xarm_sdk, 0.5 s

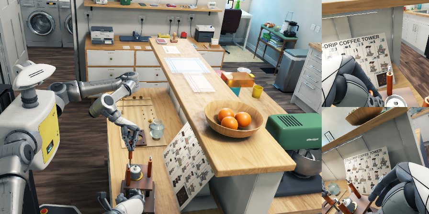R 524 -361 1090, -29 82 -50, 94 33 0, 19, tips 16 33 134, 25 69 135, 6 68 135, -11 69 131. L 509 -71 1072, 12 -48 -87, -98 -20 -3, 0, tips 18 -45 135, 18 -56 136, 7 -49 67, -11 -47 61. Base. Camera 591 -1080 1888, 3 86 -50, 100 1 8
right.set_servo_cartesian([524.0, -361.4, 1089.9, -179.8, -60.3, 108.9])
right.set_gripper_position(157)
right.move_thumb(15.7, 33.1, 134.1)
right.move_index(24.8, 68.6, 135.5)
right.move_middle(6.5, 68.2, 134.9)
right.move_ring(-11.3, 69.3, 131.4)
left.set_servo_cartesian([509.1, -71.1, 1071.8, -178.3, -29.5, -79.3])
left.set_gripper_position(0)
left.move_thumb(17.6, -45.1, 134.8)
left.move_index(17.7, -56.5, 135.9)
left.move_middle(6.5, -48.6, 67.3)
left.move_ring(-11.0, -46.8, 60.6)
base.move(0.0, 0.0, 0.0)

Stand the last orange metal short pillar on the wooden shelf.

right.set_servo_cartesian([524.2, -360.7, 1090.1, -179.7, -60.3, 108.9])
right.set_gripper_position(158)
right.move_thumb(16.0, 32.8, 134.2)
right.move_index(24.6, 68.5, 135.7)
right.move_middle(6.5, 68.4, 135.0)
right.move_ring(-11.3, 69.4, 131.4)
left.set_servo_cartesian([509.1, -68.9, 1040.1, -178.4, -31.4, -79.3])
left.move_thumb(18.5, -60.4, 129.0)
left.move_index(19.9, -43.0, 130.8)
left.move_middle(6.5, -48.5, 67.5)
